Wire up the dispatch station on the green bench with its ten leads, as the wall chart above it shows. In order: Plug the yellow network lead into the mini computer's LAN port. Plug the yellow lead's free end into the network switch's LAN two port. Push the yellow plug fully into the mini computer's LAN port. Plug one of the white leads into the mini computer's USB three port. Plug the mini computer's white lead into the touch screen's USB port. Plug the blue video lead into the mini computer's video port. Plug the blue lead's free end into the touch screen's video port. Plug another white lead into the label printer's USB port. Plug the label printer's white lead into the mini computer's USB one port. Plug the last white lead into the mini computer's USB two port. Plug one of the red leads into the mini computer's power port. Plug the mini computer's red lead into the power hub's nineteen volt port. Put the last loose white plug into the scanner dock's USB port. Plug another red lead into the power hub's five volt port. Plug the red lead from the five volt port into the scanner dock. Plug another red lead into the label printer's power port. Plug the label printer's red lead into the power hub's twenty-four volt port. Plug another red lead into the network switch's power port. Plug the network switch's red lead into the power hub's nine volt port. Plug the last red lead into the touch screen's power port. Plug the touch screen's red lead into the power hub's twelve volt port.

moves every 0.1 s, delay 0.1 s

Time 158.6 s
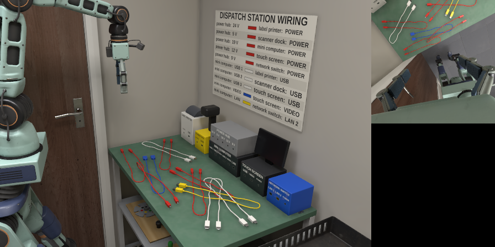C520 R438582574500600501528501404138e372497518

hold
B503498504
B511491514
B521483527
B530476537
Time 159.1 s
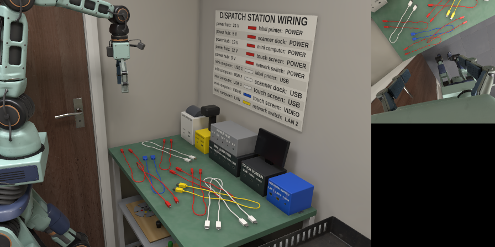C520 R439582575500600501531500405138e373497517

B535473544
B536472546
B533474542
B528478536
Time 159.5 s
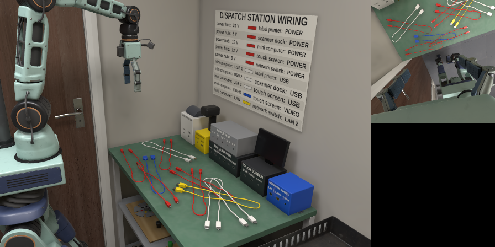C520 R448582580500600501543500410138e389497514

B519485525
B509493512
hold
hold
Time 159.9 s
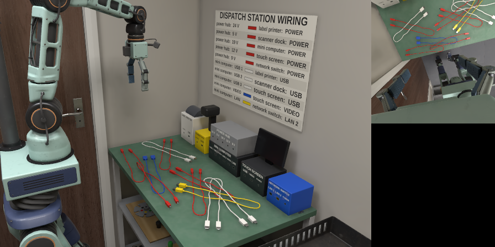C520 R452582582500600501549501413138e400497513

hold
hold
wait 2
R500501500
R500507500e500507500
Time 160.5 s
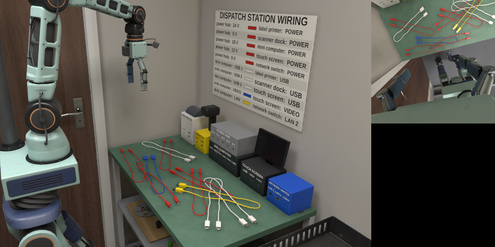C520 R452582582500600501549501413138e399497513

R500516500e500516500
R500523500e500521500
R500525500e501521500
R500523500e501520500
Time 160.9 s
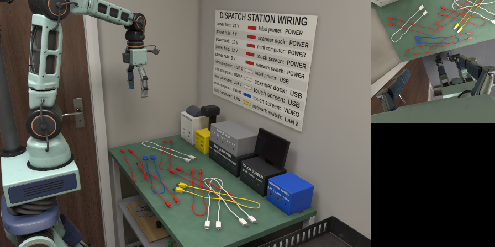C520 R452590582500600501549501413138e400503513

R500521500e500520500
R500516500e498520500
R500507500e498514499
hold
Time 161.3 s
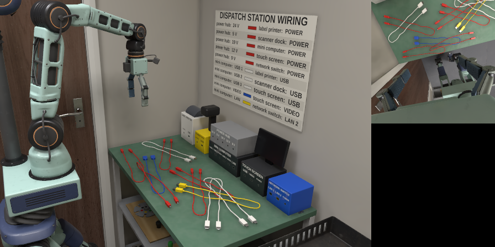C520 R452598582500600501549501413138e400511513

hold
hold
hold
R506508494500500500460
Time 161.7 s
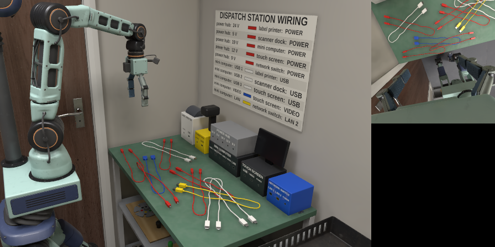C520 R452598582500600501549501413138e399513513

R513517486500498500460
R519525479501490499460
R521528476502481497460
R520528476503474496460
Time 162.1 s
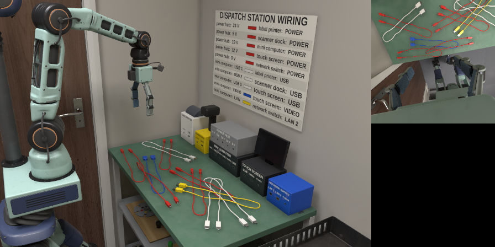C520 R458606576501600502558501418113e400513512

R519527478504470496460
R518525480505468496460
R517523481506468496460
R515522483506467497462
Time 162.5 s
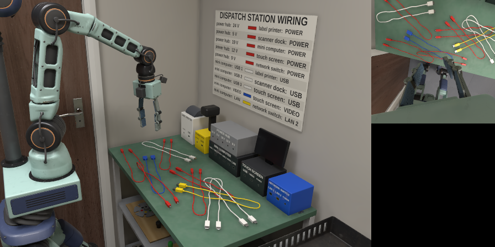C520 R467618566504599510588501452055e400513510

R515522483506466498500
R516522484506466499500
R516522484507466499500
R516522484507465500500
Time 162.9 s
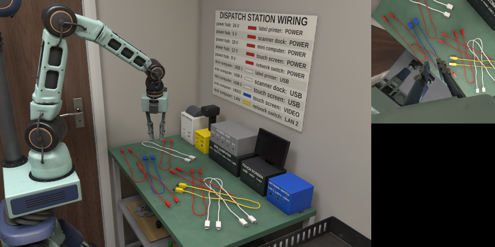C520 R474628559499598521600501502025e407514508

R515522485506466501500
R516524485506466502500
R516525485506466503500
R517526485506466503500
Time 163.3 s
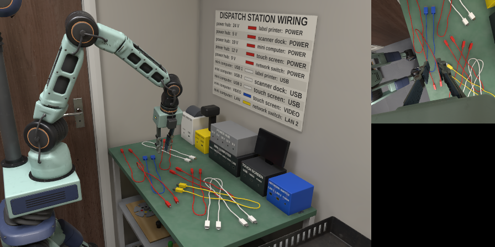C520 R481638552484595526586501551025e425520503

R517528485505467503500e549533485
R518531484504469504500
R519533484503472504500
R519535484502479503500
